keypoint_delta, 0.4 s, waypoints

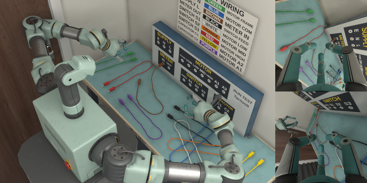R 198 1256 1046, -42 40 82, 19 92 -35, 30, tips 0 -23 146, 20 11 147, -20 11 147. L -113 1212 1343, 47 76 44, 56 -65 52, 29, tips 0 23 147, 20 -11 147, -20 -12 146. Base. Camera 1411, -2 75 67, 100 3 0

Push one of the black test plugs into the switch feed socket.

R506573590459569438482547432t500500500i500500500m499500500 L499500501497503497502497502i500501499m500501500 B500500500
